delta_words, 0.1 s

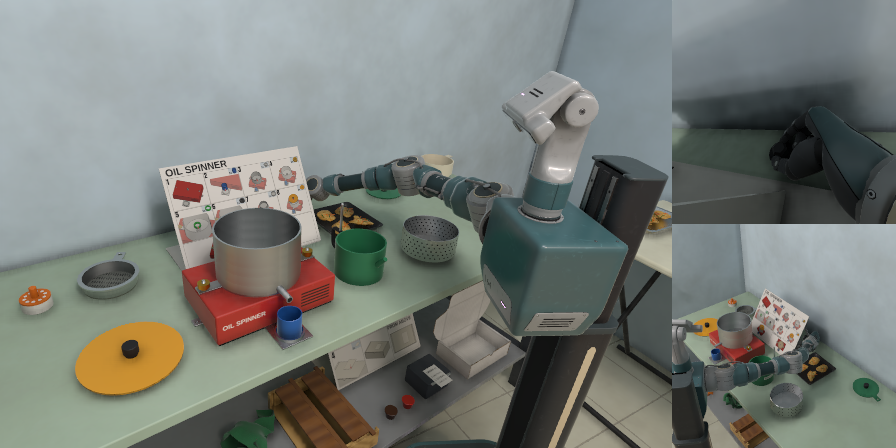R -223 688 1364, -68 62 -39, -52 -3 85, 11, tips 15 28 125, 15 64 125, 6 44 72, -10 40 64, -21 39 58. Base. Camera 1488, 3 46 89, 100 -6 0

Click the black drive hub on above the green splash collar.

R right 2 up 2 away 1 close 11t500506498i500495499m500500497r500500497l501501497 B500500500
